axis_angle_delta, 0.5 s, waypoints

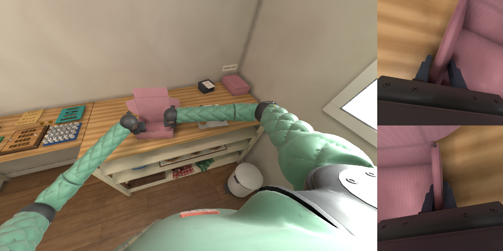R 741 -64 20, 44 -4 -90, -5 -100 2, 14. L 745 165 30, 45 -2 -89, -3 -100 0, 35. Base. Head -15 49. Camera 137 -19 712, 63 -17 -76, -26 -97 0

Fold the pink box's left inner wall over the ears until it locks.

right position: -0.1 0.4 -0.1; rotation: 0.58 -0.50 0.65 2.5; gripper: 0.8
left position: 0.1 0.8 0.1; rotation: 0.49 -0.16 0.86 0.7; gripper: 2.0
head: 0.2 0.0
